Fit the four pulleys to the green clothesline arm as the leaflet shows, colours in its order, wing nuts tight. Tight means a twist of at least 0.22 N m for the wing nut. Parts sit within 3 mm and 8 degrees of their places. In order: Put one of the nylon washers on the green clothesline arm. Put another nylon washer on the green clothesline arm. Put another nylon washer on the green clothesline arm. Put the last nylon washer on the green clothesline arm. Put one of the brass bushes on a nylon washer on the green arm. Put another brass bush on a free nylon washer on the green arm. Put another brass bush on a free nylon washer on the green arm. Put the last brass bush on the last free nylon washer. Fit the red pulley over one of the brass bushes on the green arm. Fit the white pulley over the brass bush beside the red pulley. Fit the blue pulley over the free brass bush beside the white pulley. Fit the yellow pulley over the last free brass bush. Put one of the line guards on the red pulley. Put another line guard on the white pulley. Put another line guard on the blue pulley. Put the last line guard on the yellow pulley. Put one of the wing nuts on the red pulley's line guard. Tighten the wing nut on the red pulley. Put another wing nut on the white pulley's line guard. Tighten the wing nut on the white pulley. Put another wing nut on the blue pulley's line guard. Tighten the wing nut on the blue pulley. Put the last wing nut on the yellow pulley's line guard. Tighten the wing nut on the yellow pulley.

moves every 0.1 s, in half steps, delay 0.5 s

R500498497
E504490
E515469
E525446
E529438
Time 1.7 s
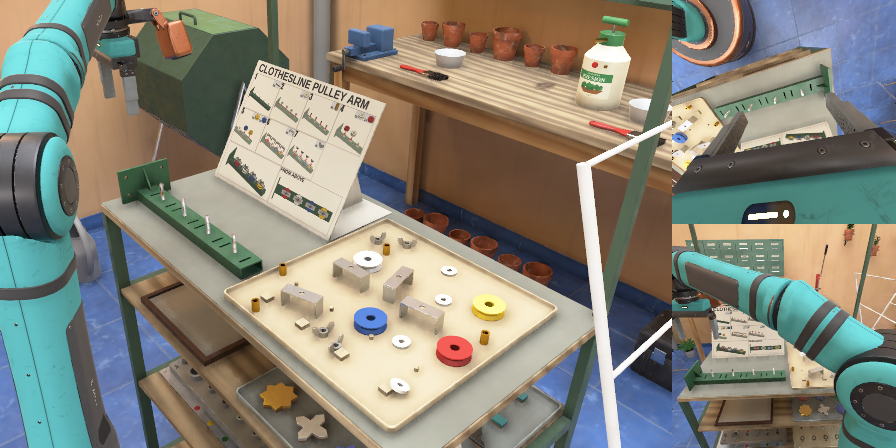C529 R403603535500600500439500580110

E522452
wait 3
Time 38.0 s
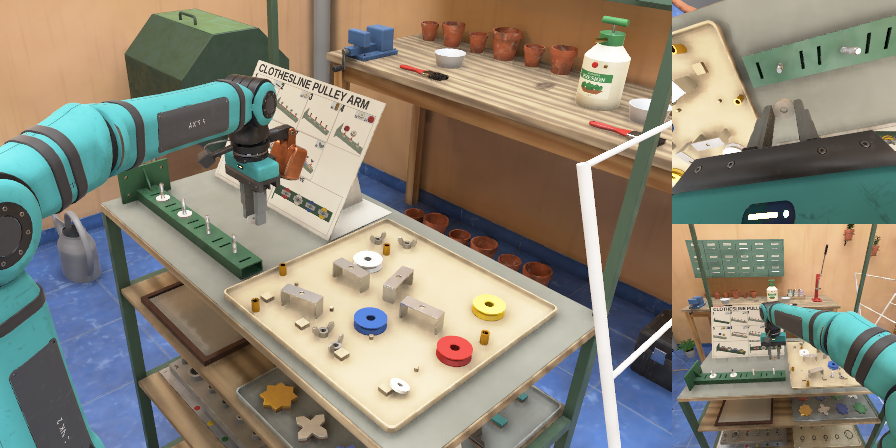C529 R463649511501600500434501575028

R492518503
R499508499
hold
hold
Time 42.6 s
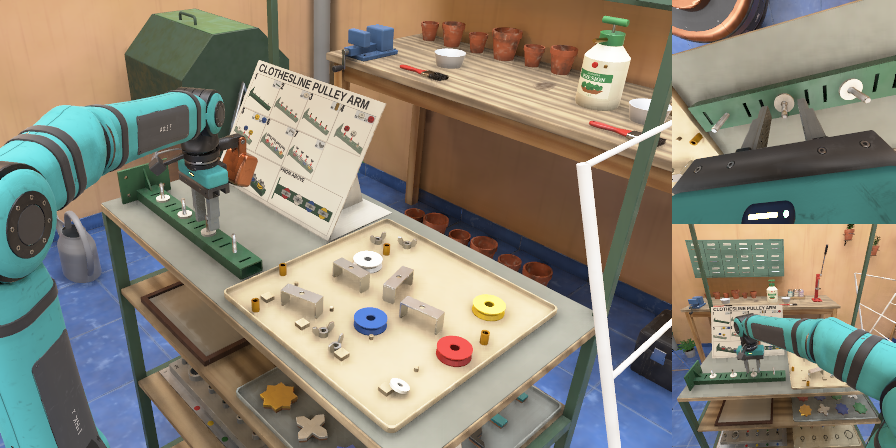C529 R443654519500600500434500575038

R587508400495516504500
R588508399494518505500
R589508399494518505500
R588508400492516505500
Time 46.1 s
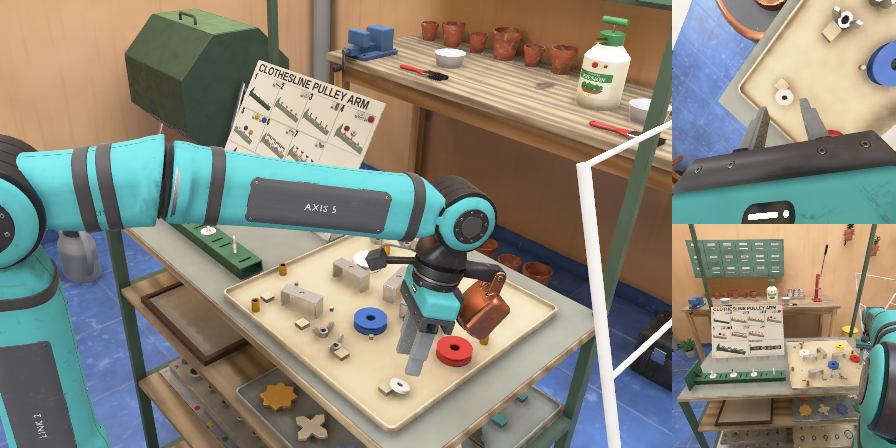C529 R532657418478596485487513598043

R496510497
R495522495500498500500
R491538493
R489544492
R489540494
R493526495
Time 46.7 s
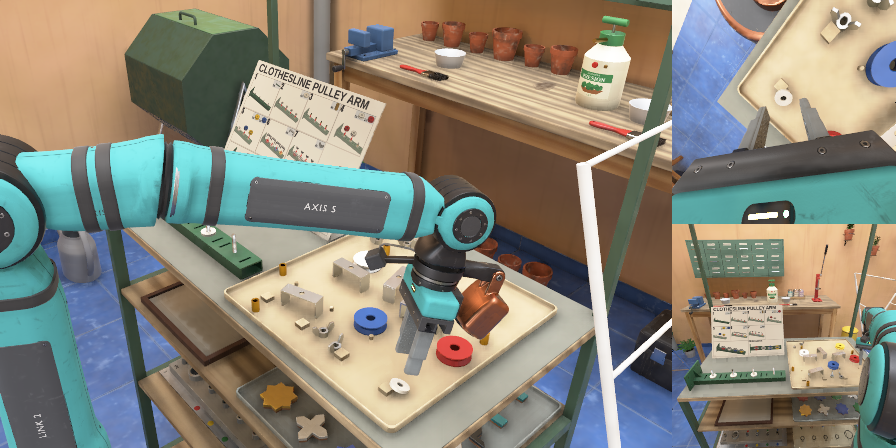C529 R532657419478596485487513598043

R494512497
hold
hold
R498498500502500500475
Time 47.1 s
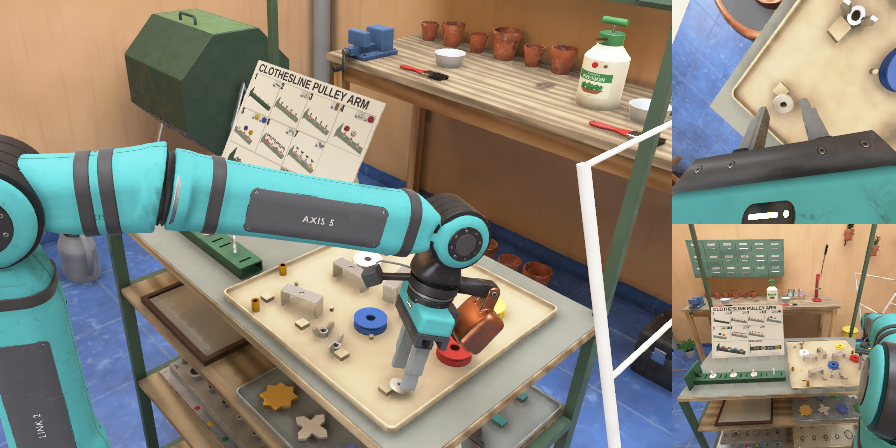C529 R531665417478596484486513598043

hold
R498498500500500500500
hold
hold
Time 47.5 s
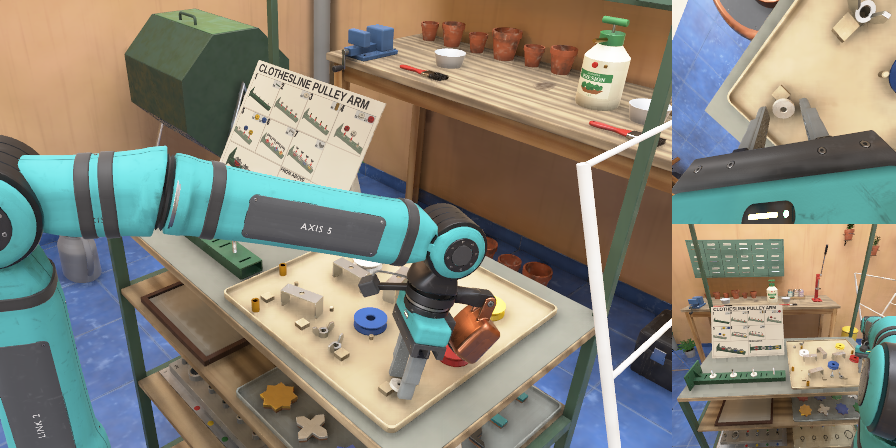C529 R530667417478596484486513598043

hold
R488492512502498498500
R474484528505494497500
R454470554507490495500
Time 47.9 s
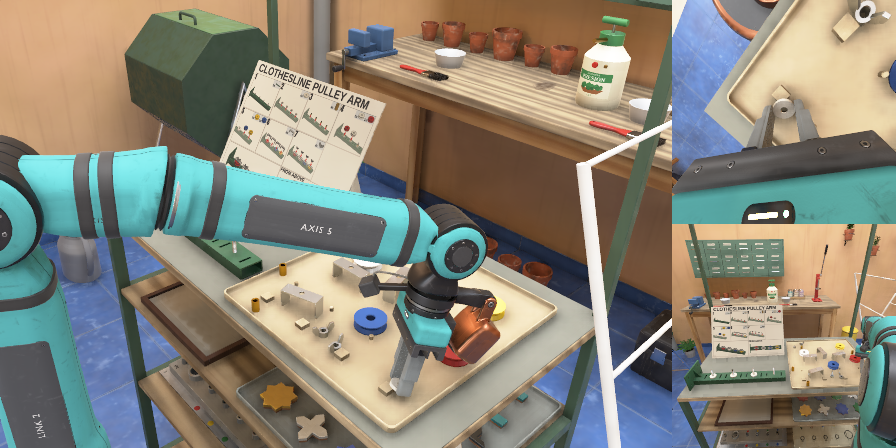C529 R530667417478596485486512598029

R436462571509486493500
R426460582511482494500
R421460586512482492500
R421464591512482493500
R420466591512482493500
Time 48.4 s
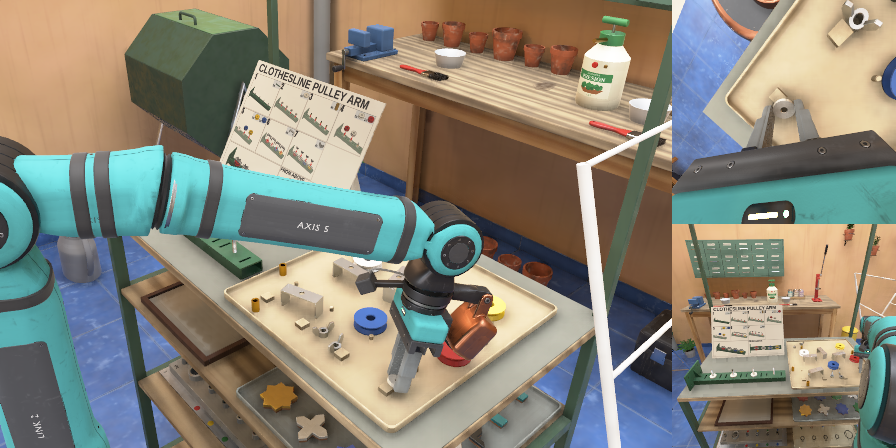C529 R528665420479597486484511598029

R421470592512482493500
R420472592511482493500
R421476591512482491500
R420480591512482492500
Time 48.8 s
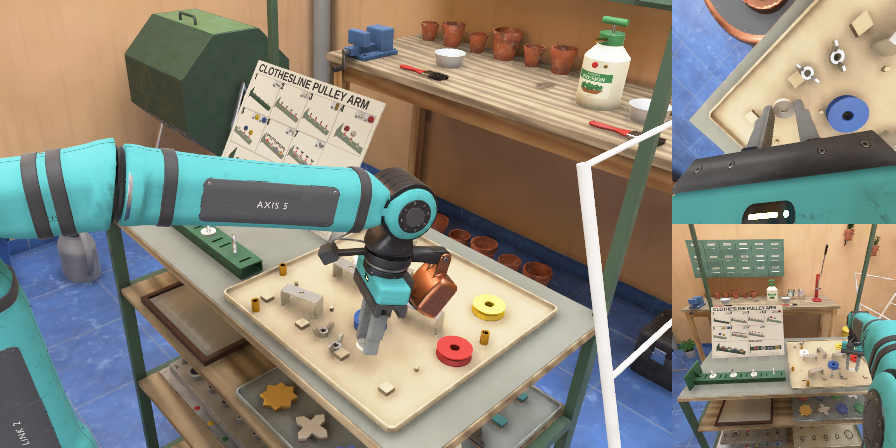C529 R517659433484598489475507596029

R418482591510482491500
R418484592510482492500
R418486593511482492500
R419488593511482492500
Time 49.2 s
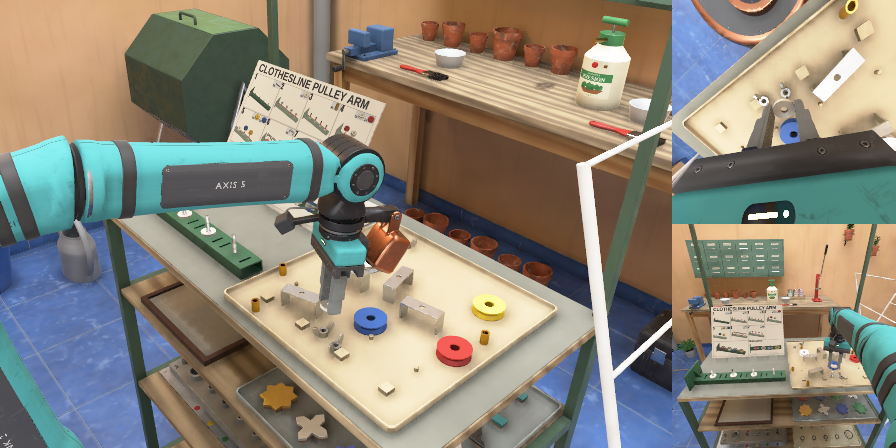C529 R503654450491599493464503593029

R419488594509482492500
R418488593508482491500
R419486593508482491500
R420488591508482491500
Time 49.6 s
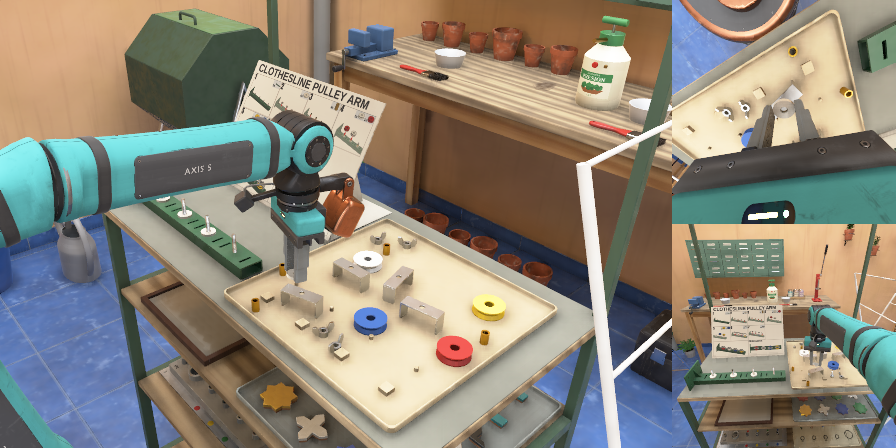C529 R486650469498600499452501588029

R428496581508484493500
R441508566505486494500
R463518542
R482522521
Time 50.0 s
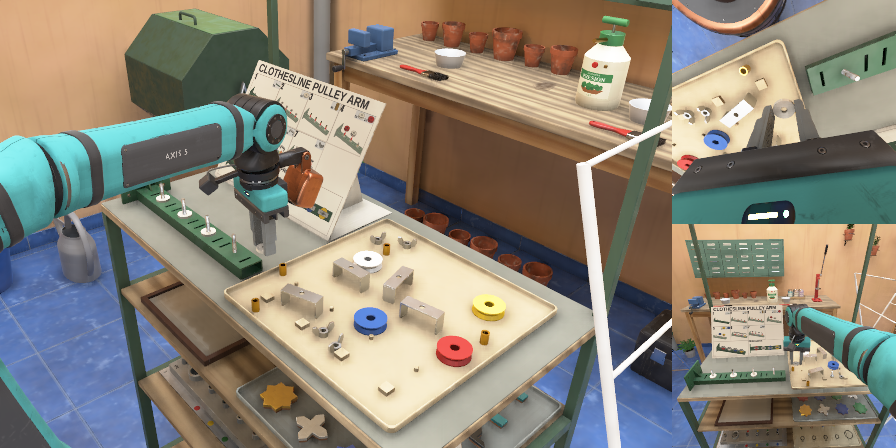C529 R474649484504600503443500582029

R493518505
R497508500503500500500
hold
hold
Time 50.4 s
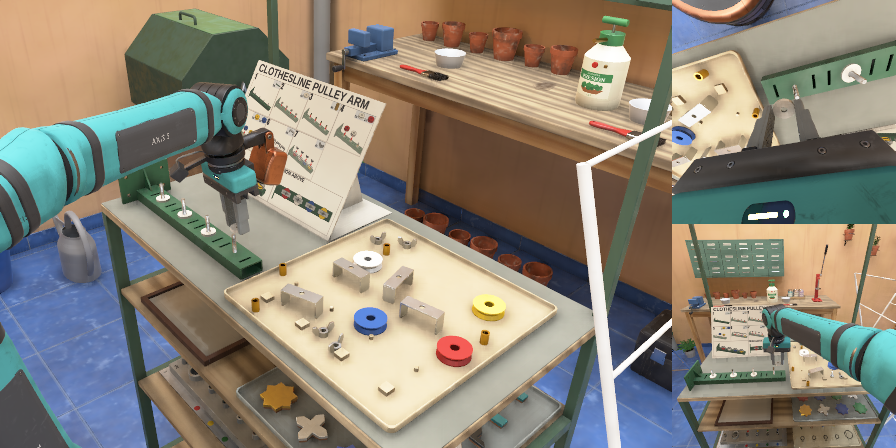C529 R460649500509599507434501575029

hold
hold
hold
R500498497
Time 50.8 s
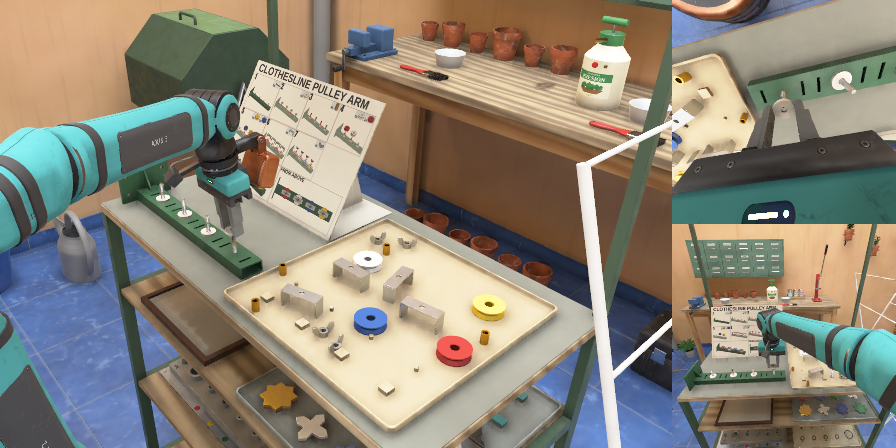C529 R458652502509599508434500575029

R503498497
hold
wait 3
R499502499499500499500
R499506499497500497500
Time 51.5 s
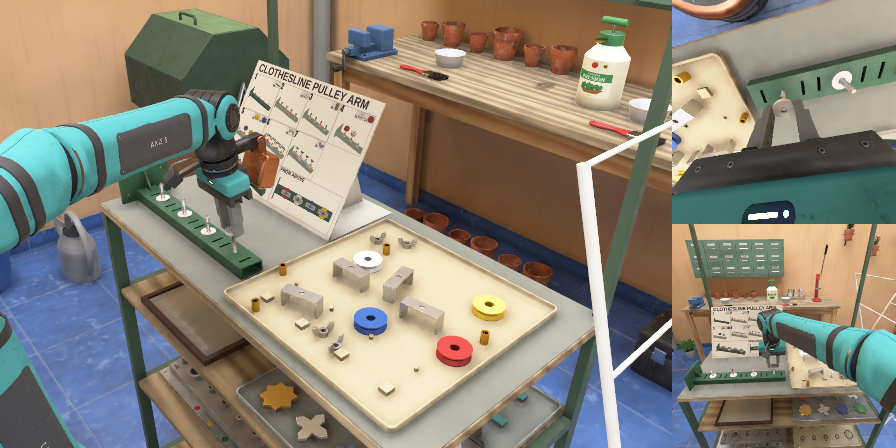C529 R459652502509599508434500575029

R499508499
R499510499
R499510499
R499510499
R500510497
R500512497
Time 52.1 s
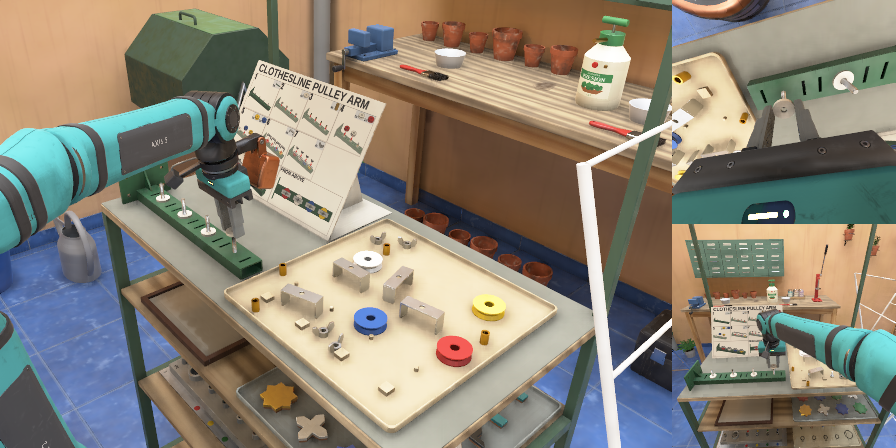C529 R459653502510599507434501575029

R500512497
R499510499
R499510499
R499510499
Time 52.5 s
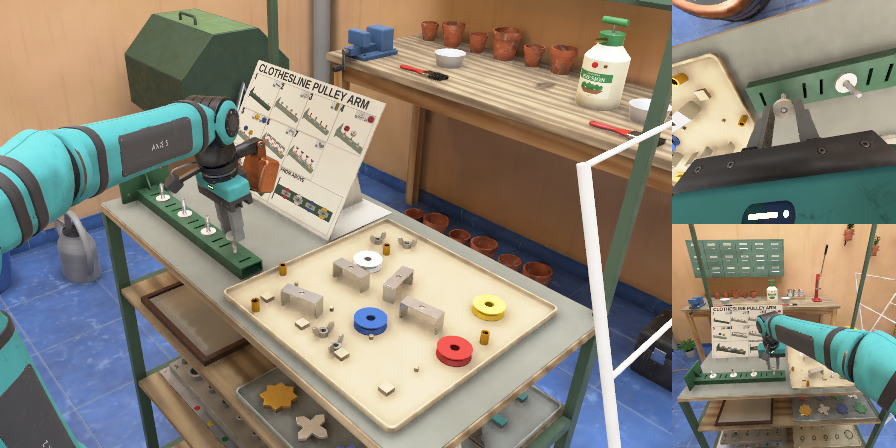C529 R459655502510599507434502575029

R499510499
R499510499
R499510499
R499512499
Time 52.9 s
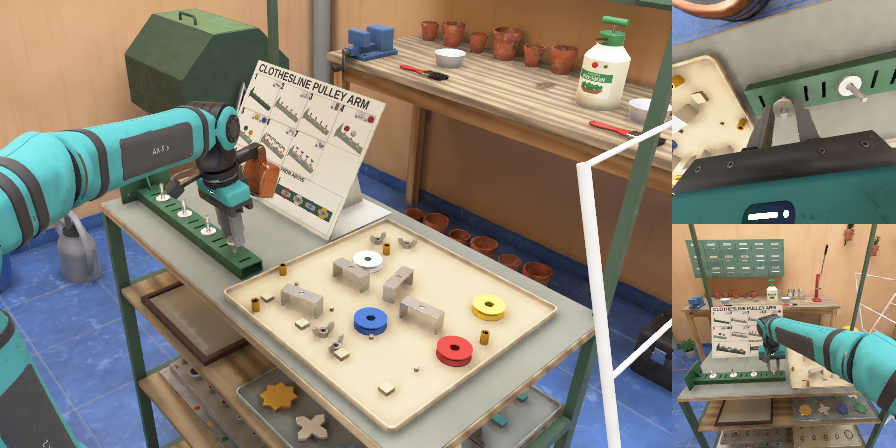C529 R459657502510599507434502575029

R500512497
R500510497
R500510497
R499508499
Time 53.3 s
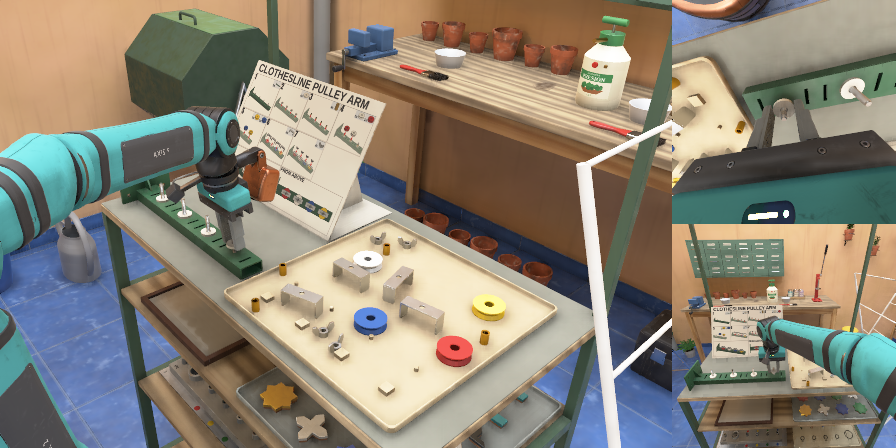C529 R459659502510599507434502575029

R499506499
hold
hold
R499498499500500500515
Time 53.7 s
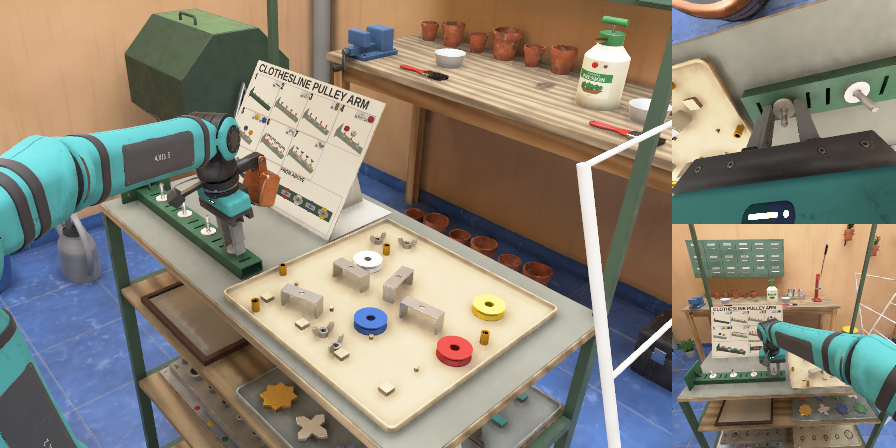C529 R459662501510599507434502575029

R499498499500500500509
hold
hold
R500496497
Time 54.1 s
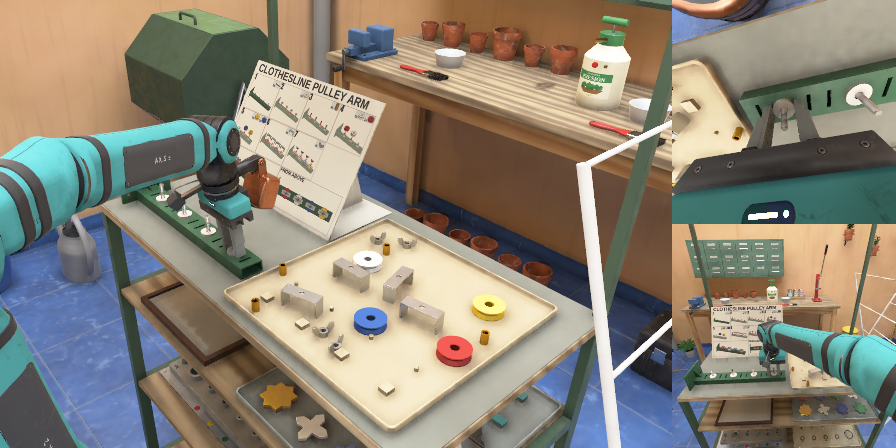C529 R459663502510599507434502575029

R500480497
R500460497
R505432494
R512416489
R526430480
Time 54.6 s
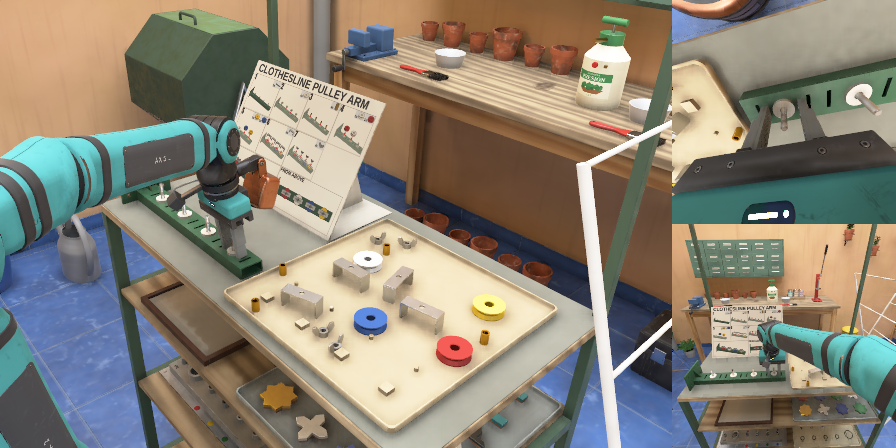C529 R458663502510599507434502575038

R535458472499500501500
R541484472
R544498475497500503500
R564506482
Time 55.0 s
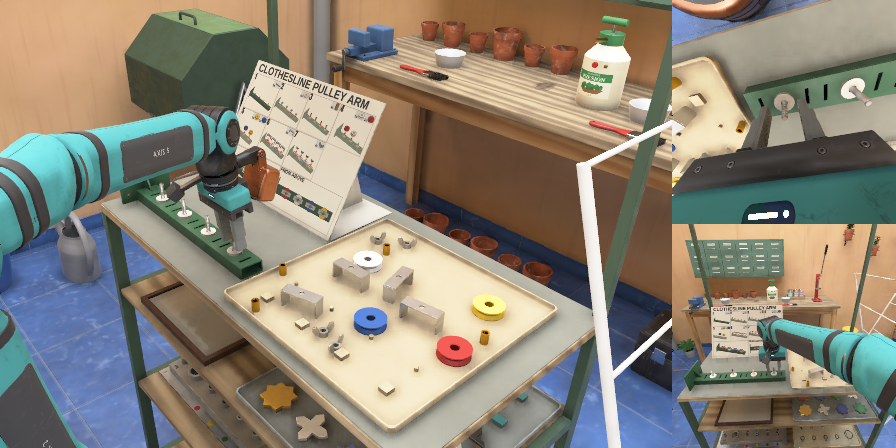C529 R459655501510599507434502575038

R590510492497500503489
R609512506497500503500
R615514521496500504500
R615516530496500504500
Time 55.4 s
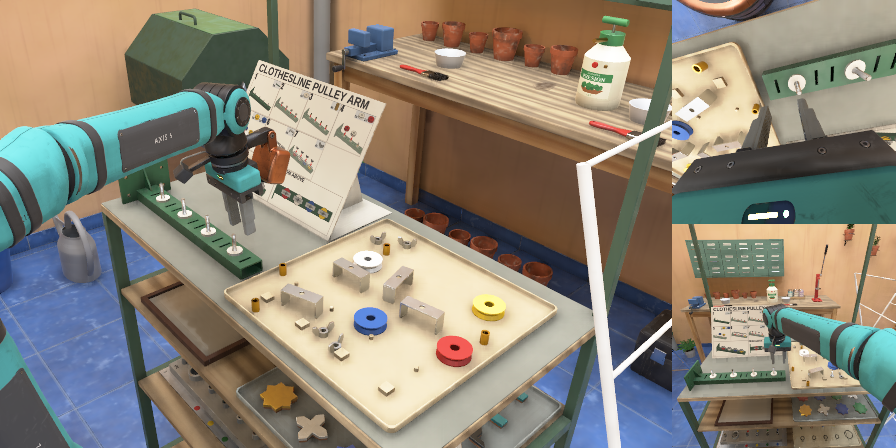C529 R465648497510599507434501575038

R615516533
R617514531497500503500
R615514530497500503500
R615514530496500504500
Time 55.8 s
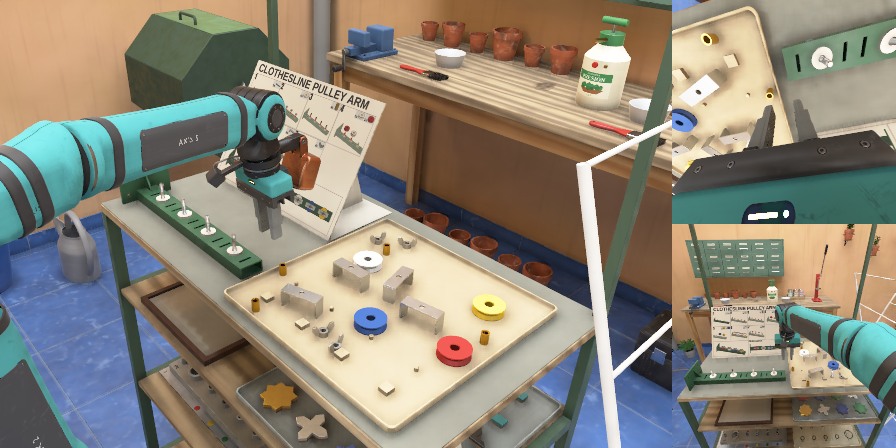C529 R482650496507600505434501575027

R614514531
R607514530497500503500
R594512527
R569508519497500500500
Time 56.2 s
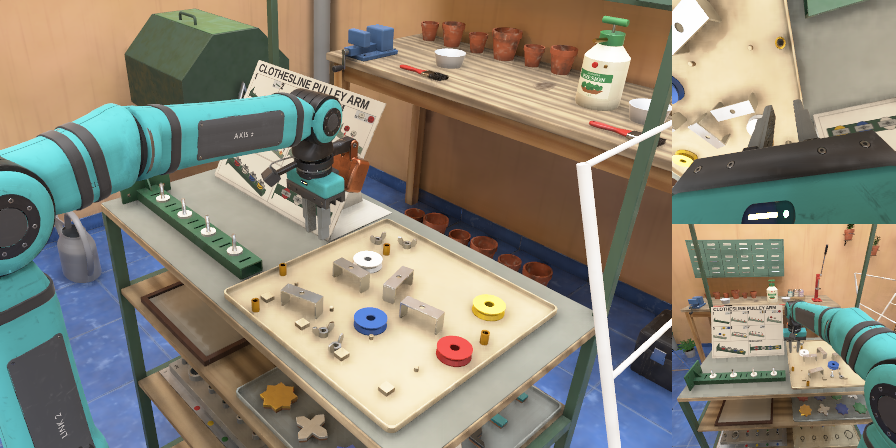C529 R504653502503600503434500575027

R546504511
R523500504500500500500
hold
hold
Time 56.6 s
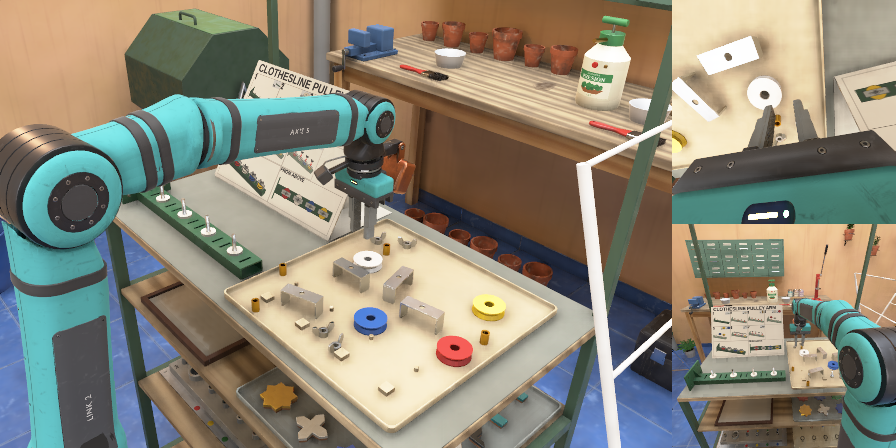C529 R522655508501600501434500575027

hold
R499508499
R499518499
R497532497
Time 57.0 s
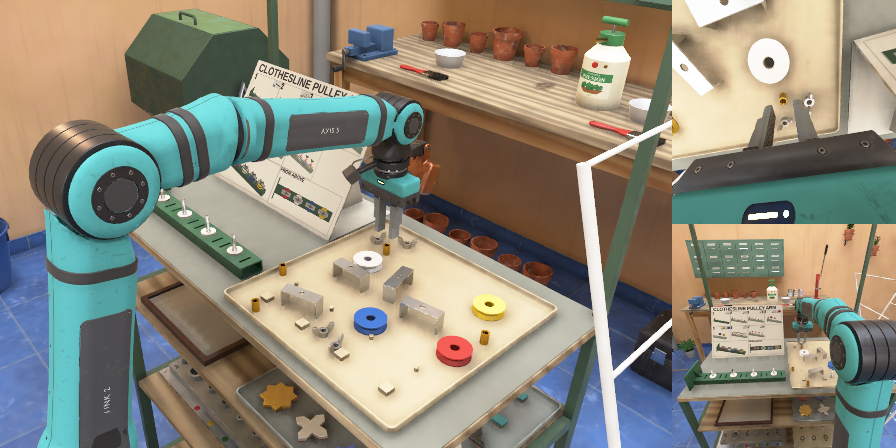C529 R532657511500600500434500575027

R498538496
R500534497
R499524499
R499512499
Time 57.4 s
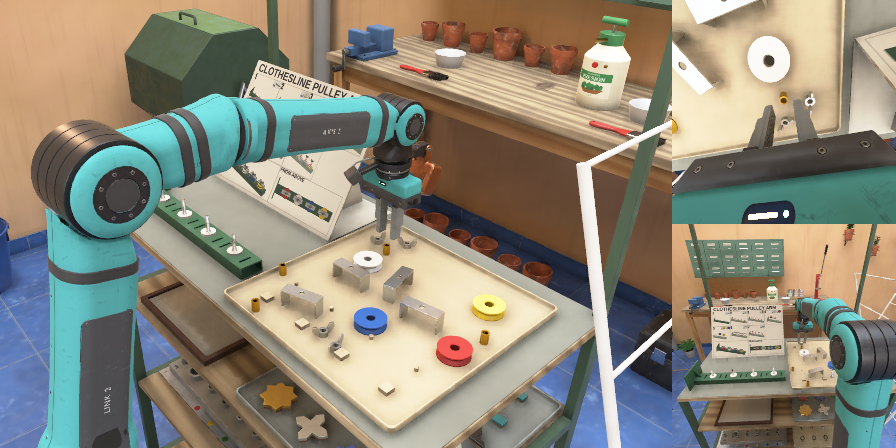C529 R532659511500600500434500575027

hold
hold
R499496499500500500473
hold
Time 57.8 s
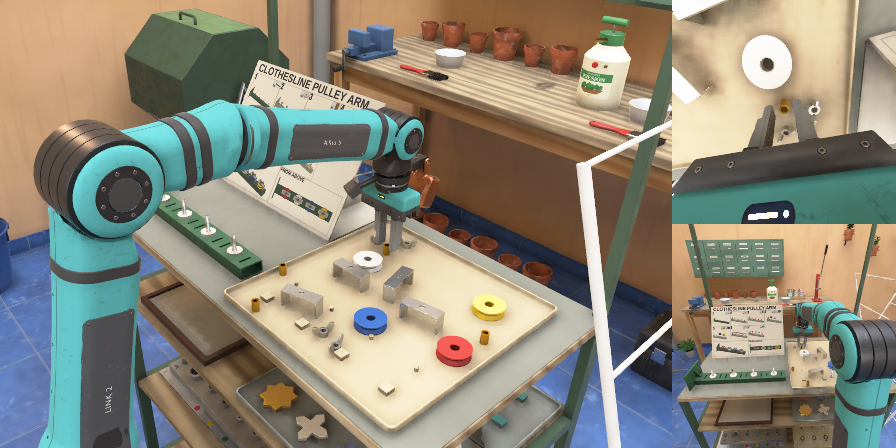C529 R532665510500600500434500575027

hold
hold
hold
hold
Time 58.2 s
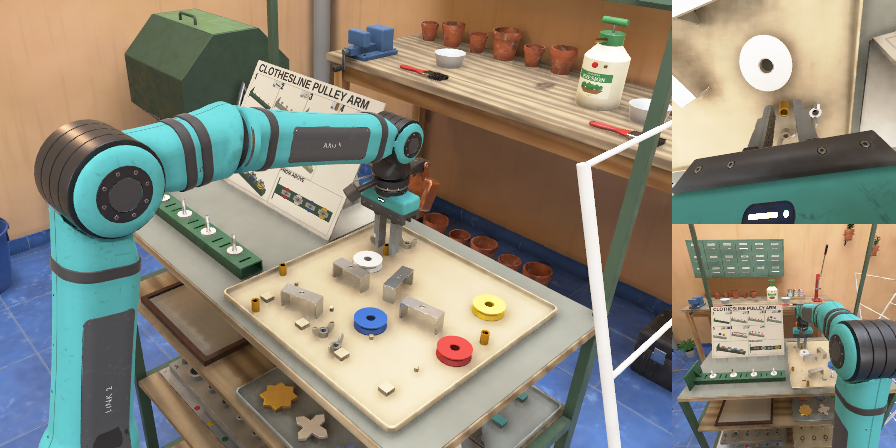C529 R532666510500600500434500575027

R494480498
R483462493
R449452482
R416456471
R390462464
R382464462
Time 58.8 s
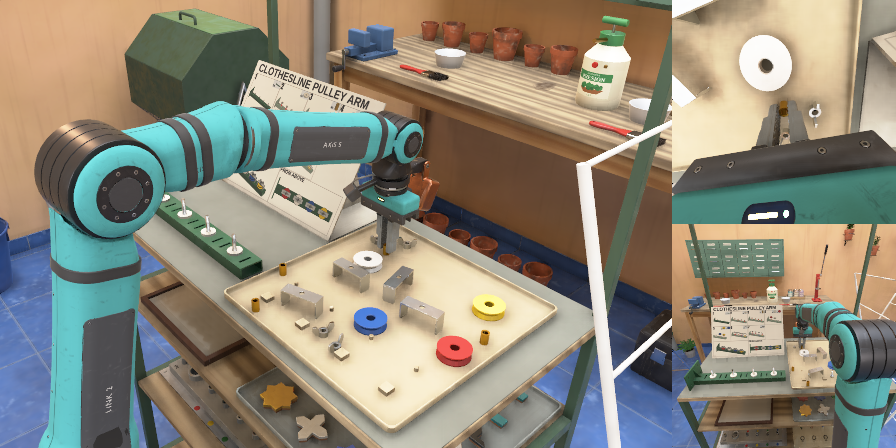C529 R532665510500600500434500575013

R379466465
R378468472
R374470485
R374472498
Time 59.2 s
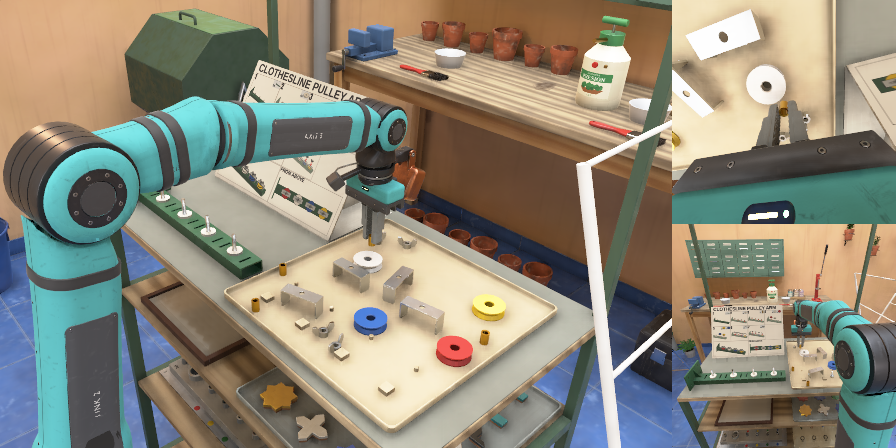C529 R519657506501600500434500575013

R373476516
R376480532
R381484550
R386486562
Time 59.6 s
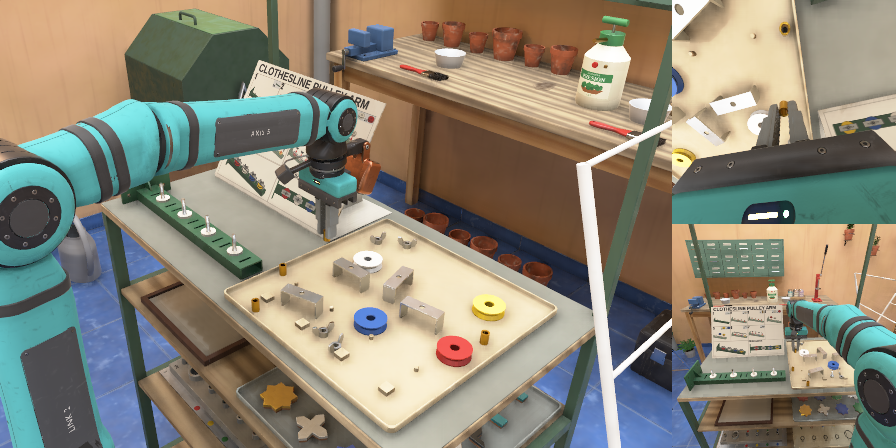C529 R497652501501600500434500575013

R390490573
R393492579
R396492581
R397492583
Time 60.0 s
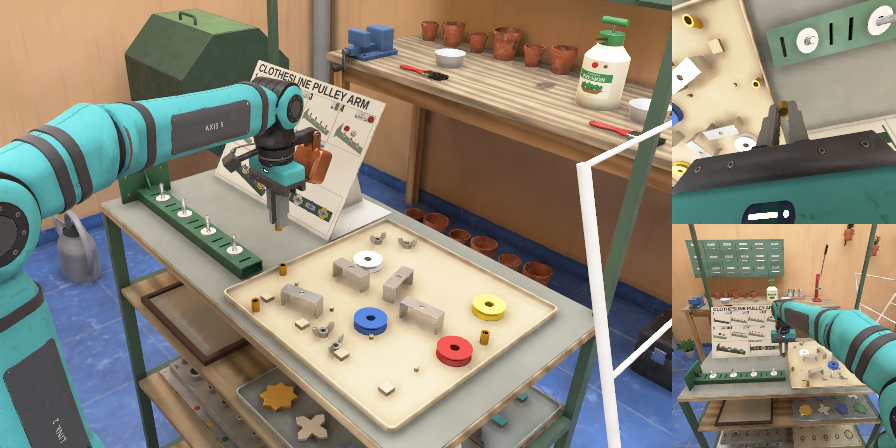C529 R477648505501600500434501575013

R397492583
R396494581
R396494581
R396494581
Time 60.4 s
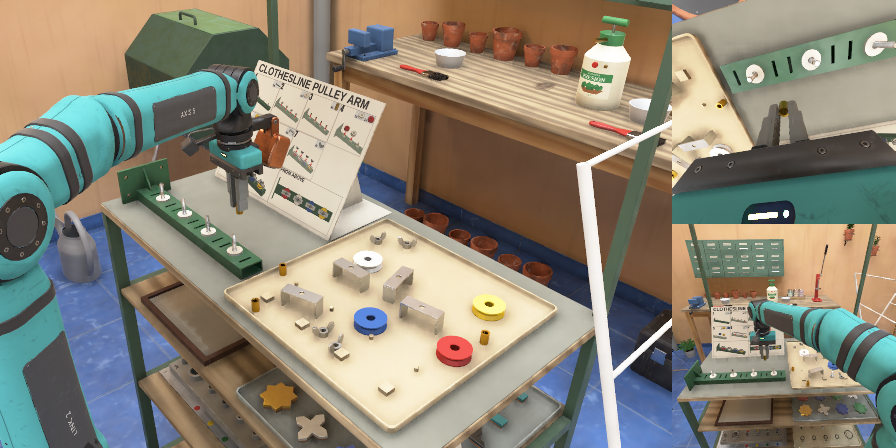C529 R457647518501600500434501575013

R397492583
R399494581
R408500573
R421508561
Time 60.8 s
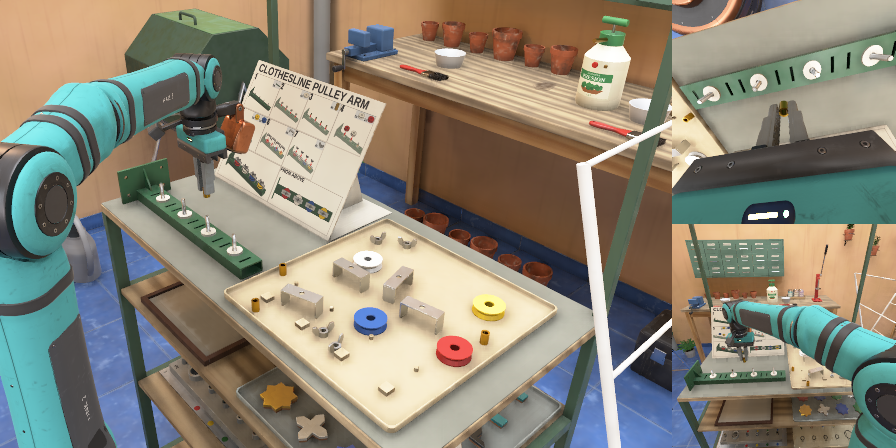C529 R439646533501600500434500575013

R449520540
R473526519
R490518505
hold
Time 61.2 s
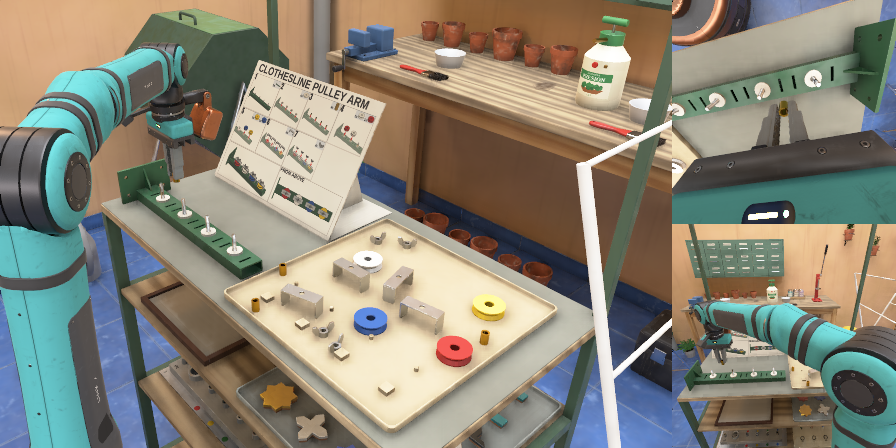C529 R418645549501600500434501575013

hold
hold
R499500499
R499504499
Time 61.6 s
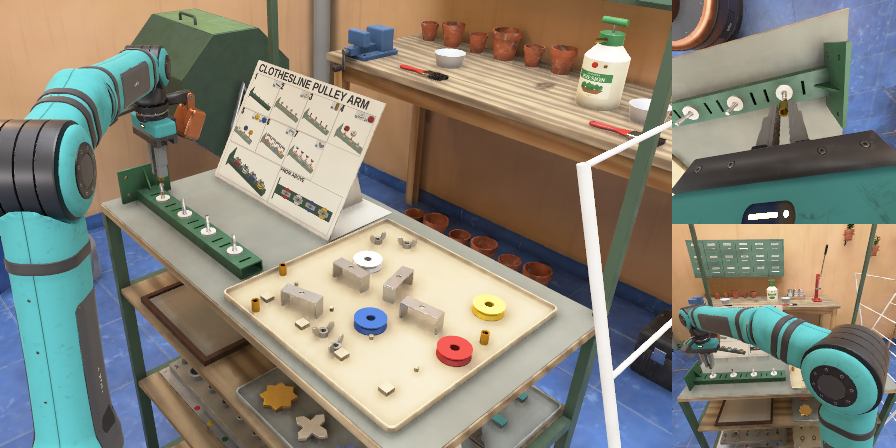C529 R411649555500600500434500575013

R500508497
R500508497
R500508497
R500510497
R500510497
R500510497
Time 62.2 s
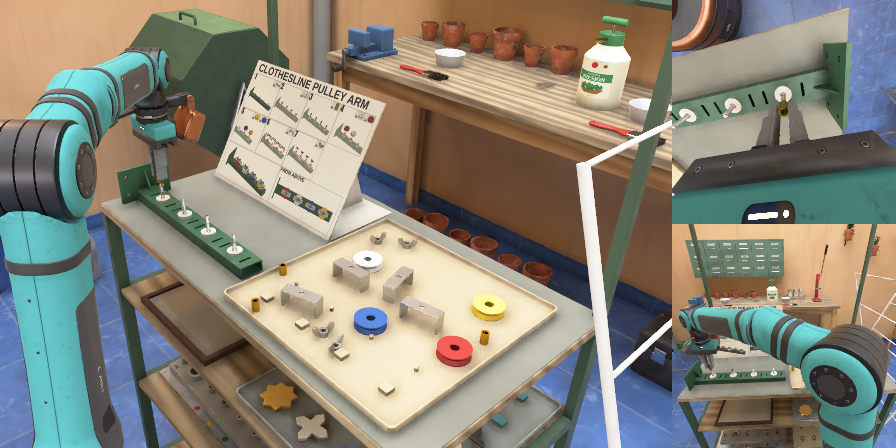C529 R411650555500600500434500575013

R500508497
R500510497
R500510497
R500510497
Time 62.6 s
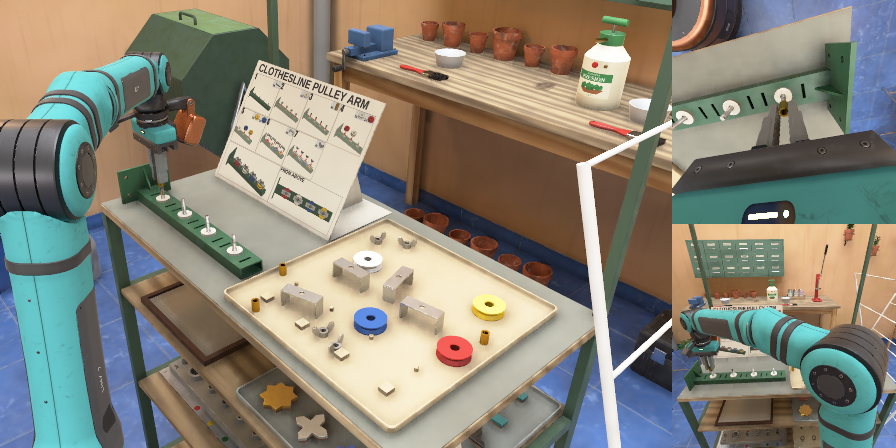C529 R411652555500600500434500575013

R499508499
R499508499
R500510497
R500510497
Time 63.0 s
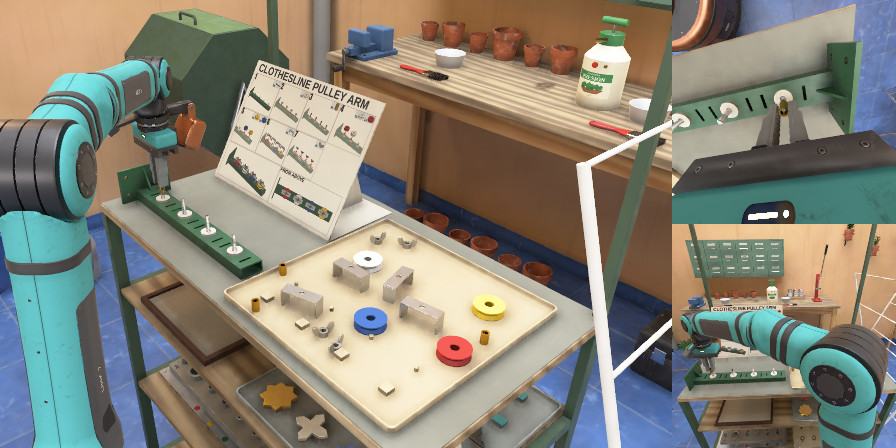C529 R411655555500600500434500575013

R500510497
R500510497
R500508497
hold
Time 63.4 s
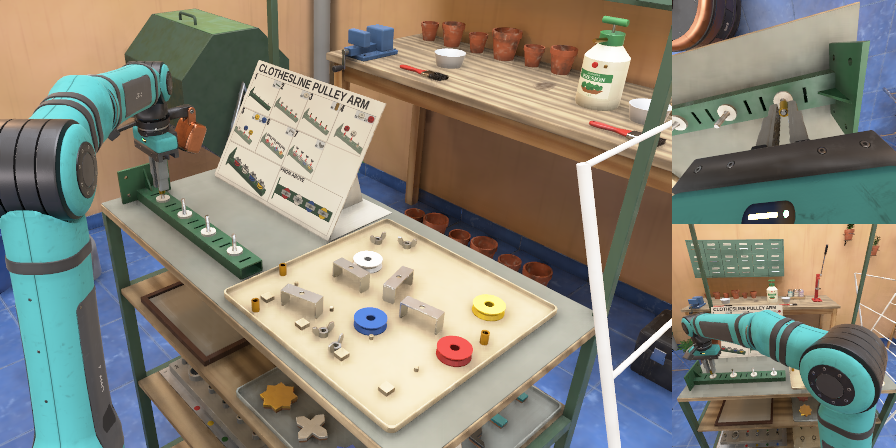C529 R411656555500600500434500575013

hold
R500500497500500500514
R500500497500500500509
hold
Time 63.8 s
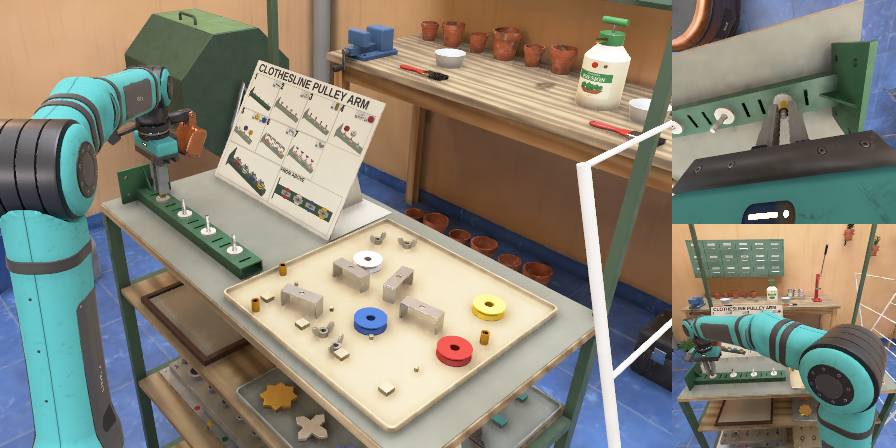C529 R411659555500600500434500575013

hold
R500484497
R500466497
R501440496
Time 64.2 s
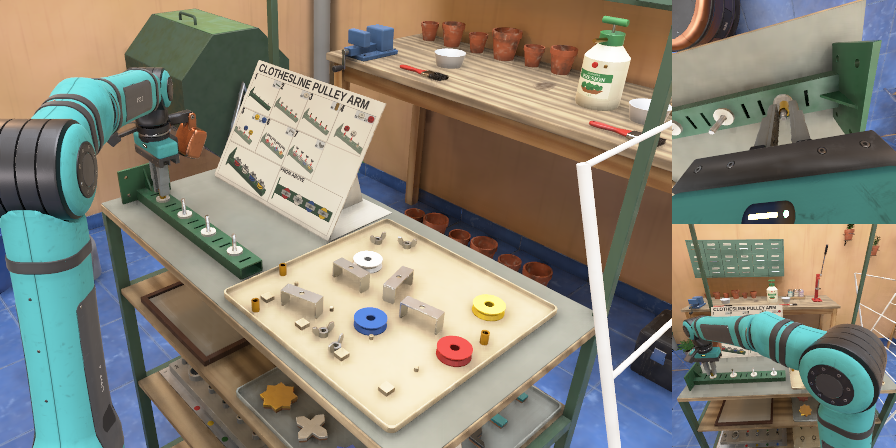C529 R411660555500600500434500575021

R505416494
R524418479500500500505
R553446459
R580478440
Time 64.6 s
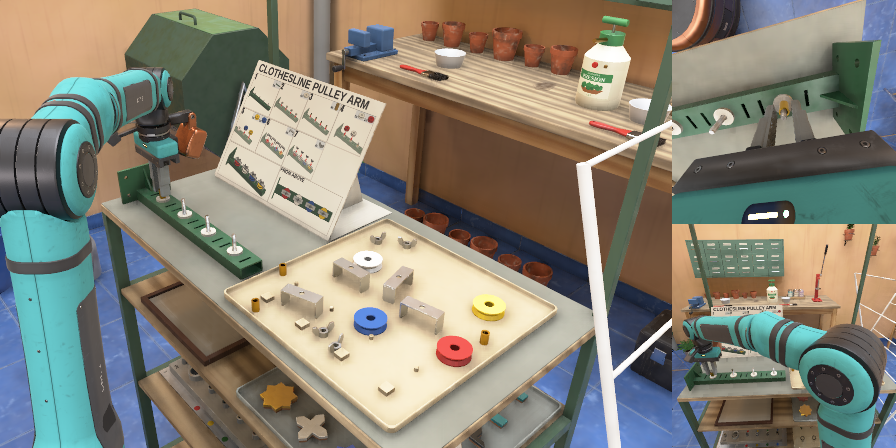C529 R411657555500600500434500575022

R596498430
R602504424
R604506421
R604506421
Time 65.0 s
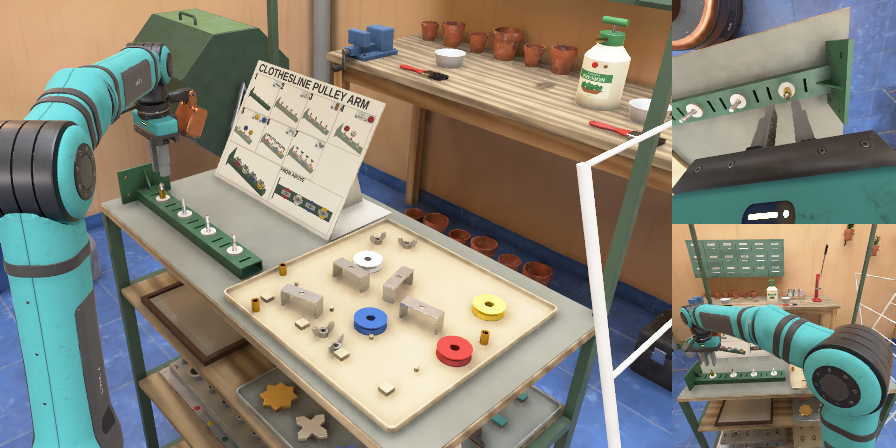C529 R416645552500600500434500575027

R606506423
R606508423
R606508420
R606508420
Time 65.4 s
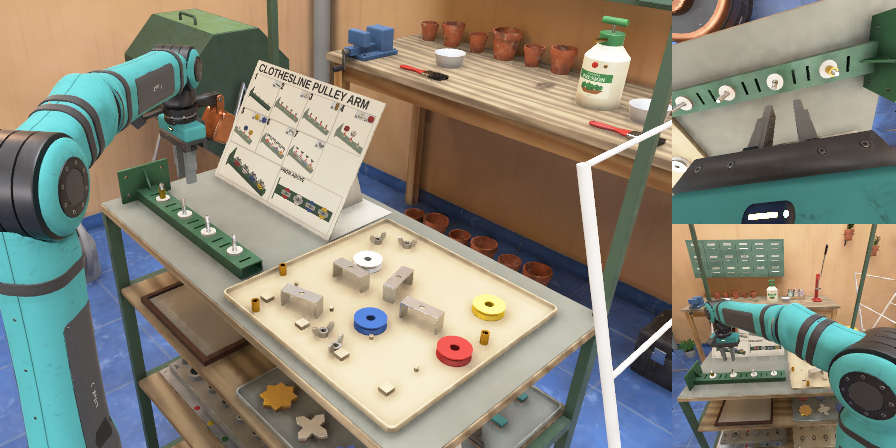C529 R434645539499600500434499575027

R606506423
R606506423
R606508423
R606508423
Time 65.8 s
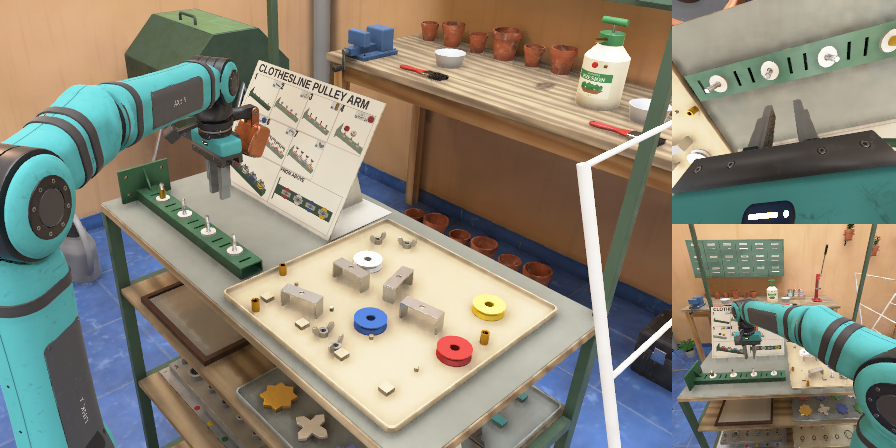C529 R451647527499600500434499575027

R606508423
R606508423
R607506421
R607506421
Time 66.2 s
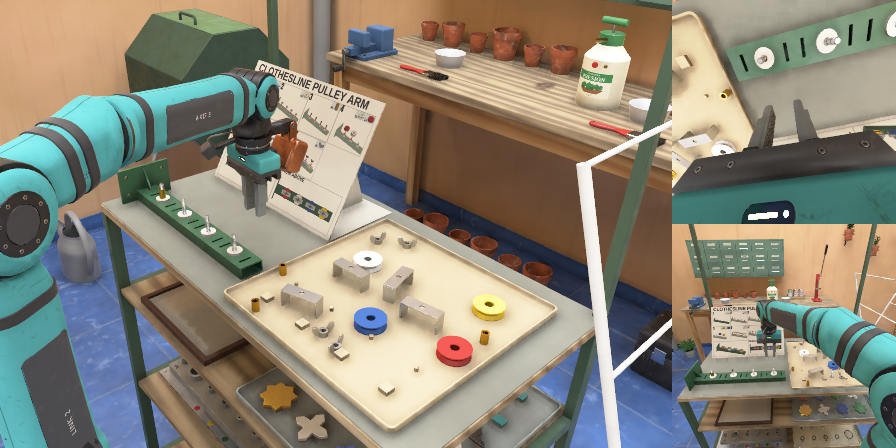C529 R472649511499600501434499575027

R606508423
R606508423
R606508423
R607508424
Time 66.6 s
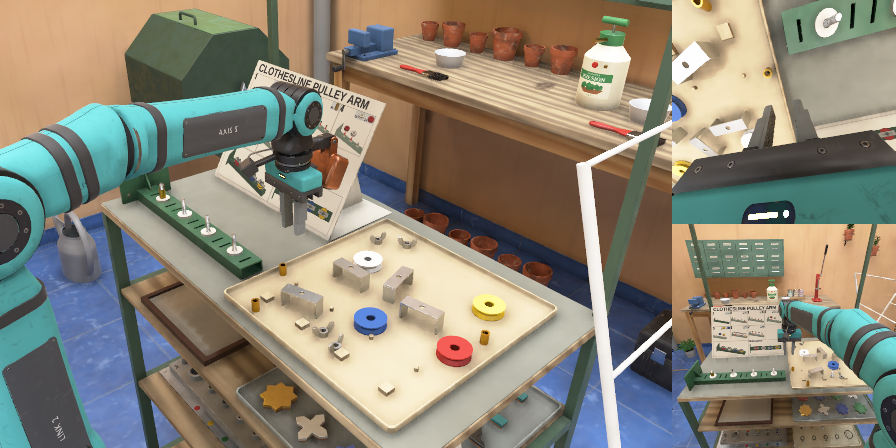C529 R489650499499600501434499575027

R607508424
R607508424
R606508423
R606508423
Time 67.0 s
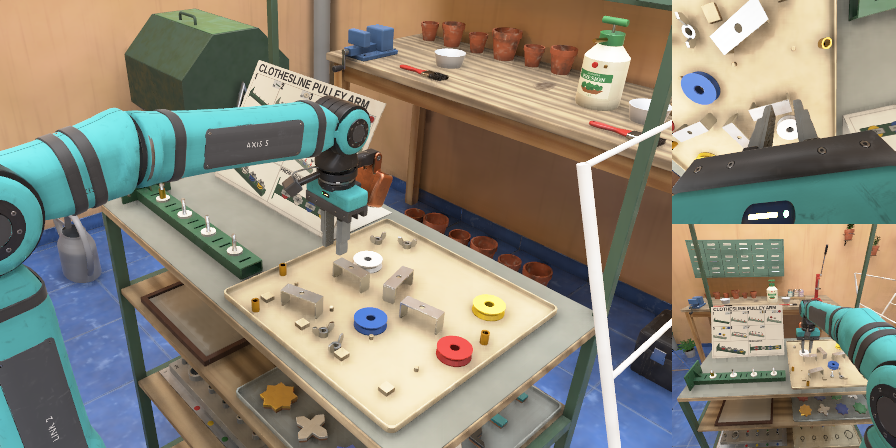C529 R511652484499600501434499575027

R606506423
R606508423
R606508423
R603508426
